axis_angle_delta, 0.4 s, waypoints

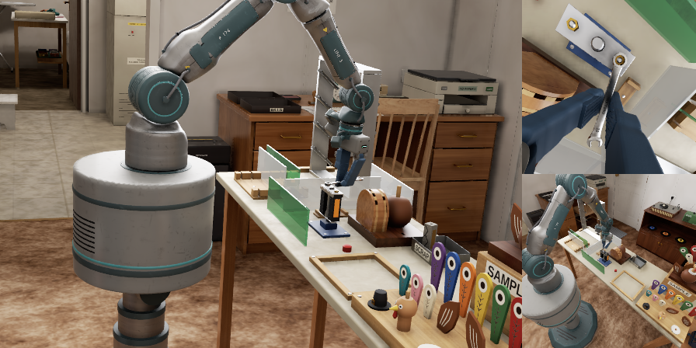R 552 -136 119, -1 8 -100, 4 100 8, 9. Base. Camera -861 -1468 658, 62 74 -26, 78 -63 7

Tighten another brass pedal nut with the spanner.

position: 0.1 0.4 0.1; rotation: 0.07 -0.09 0.99 3.8; gripper: 0.0
base: 0.0 0.0 0.0
